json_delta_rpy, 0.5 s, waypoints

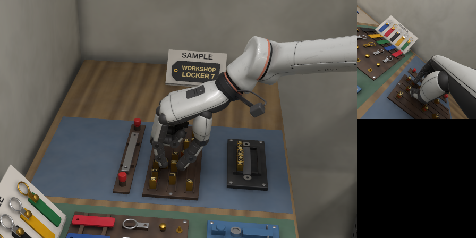R 597 -20 61, 16 9 -98, 88 45 18, 6, tips 21 47 176, 22 86 178, 9 62 105, -14 57 93, -31 56 84. Base. Camera 170 947 799, 34 -79 -51, -91 -41 3

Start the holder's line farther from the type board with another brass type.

{"arm": {"position": {"x": -4.8, "y": 6.1, "z": -21.5}, "rotation": {"roll": 0.1, "pitch": 0.3, "yaw": -0.4}, "thumb": {"thumb_x": 0.1, "thumb_y": 0.4, "thumb_z": 0.1}, "index": {"index_x": -0.2, "index_y": -0.2, "index_z": -0.1}, "middle": {"middle_x": -0.4, "middle_y": -0.1, "middle_z": -0.7}, "ring": {"ring_x": 0.0, "ring_y": 0.1, "ring_z": -0.5}, "little": {"little_x": 0.7, "little_y": 0.1, "little_z": -0.3}}}
